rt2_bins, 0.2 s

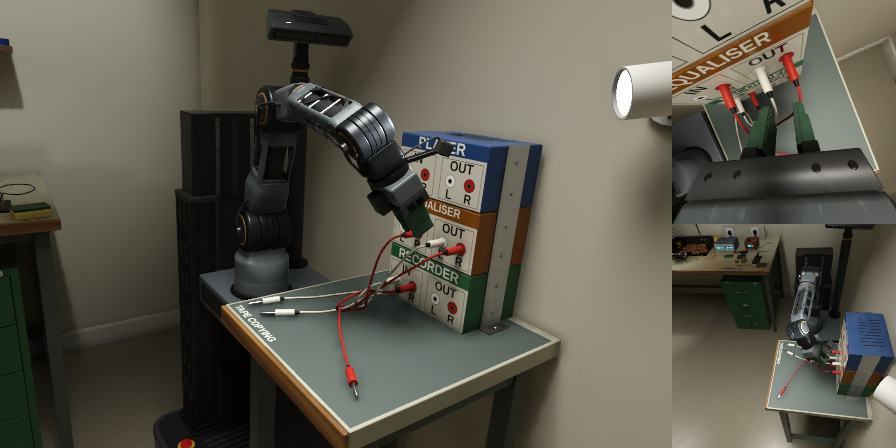R 529 53 207, 15 56 -81, 97 -26 0, 24. Base. Camera 1089 -533 431, -77 57 -28, 58 81 6

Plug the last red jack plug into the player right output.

0 136 102 133 128 128 75 189 128 128 128
